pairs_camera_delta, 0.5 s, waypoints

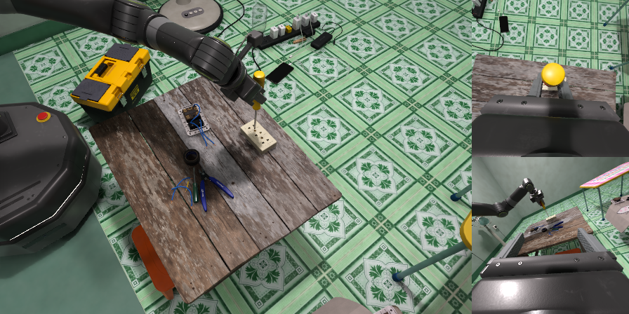R -387 243 465, 75 -52 41, 60 79 -9, 110. L 54 -158 752, 47 15 87, 58 69 -43, 27. Camera 1080, 0 -53 -85

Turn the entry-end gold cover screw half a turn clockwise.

R: position x=+0 y=-1 z=+0 rotation rx=+0.0 ry=+0.0 rz=-0.1 | L: position x=+0 y=+6 z=+8 rotation rx=+0.0 ry=-0.2 rz=-0.3 grip=-27
